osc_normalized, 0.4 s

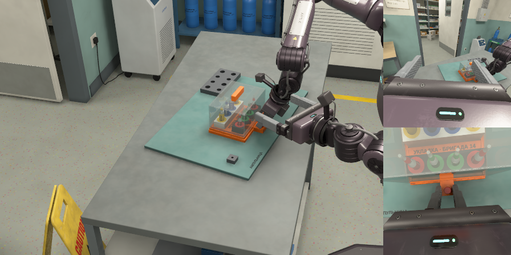R 464 -180 48, 40 -16 -90, -37 -93 1, 23. L 424 221 375, 73 -68 -7, -69 -73 -3, 110. Base. Camera 454 1279 1087, 14 -80 -59, -99 -13 -5

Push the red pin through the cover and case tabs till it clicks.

[0.001, -0.001, 0.394, 0.009, 0.011, 0.186, 0.19, 0.003, 0.000, -0.001, 0.000, 0.000, 0.000, -1.00, 0.000, 0.000, 0.000]
